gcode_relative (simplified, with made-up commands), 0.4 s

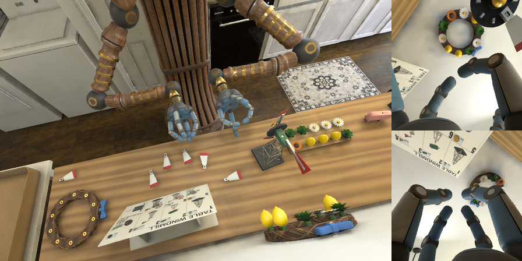R 623 -97 1029, 100 6 -3, -5 96 27, 33, tips 0 -26 178, 27 0 179, 0 26 179, -27 0 179. L 649 147 1072, 99 14 -5, -14 99 2, 13, tips 0 16 163, 146 0 157, 0 -16 163, -146 0 158. Base. Camera 989 -67 1754, -47 2 -88, 21 97 -9

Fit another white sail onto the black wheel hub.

T1 G91 G1 X0.0 Y-0.3 Z0.2 A0.0 B0.0 C0.0 S182.0
T1 M100 (thumb) 0.0 -75.9 1.2
T1 M100 (index) 109.4 0.0 -17.4
T1 M100 (middle) 0.1 78.3 0.0
T1 M100 (ring) -109.7 0.0 -16.8
T2 G91 G1 X0.0 Y0.0 Z0.0 A0.0 B0.0 C0.0 S12.1
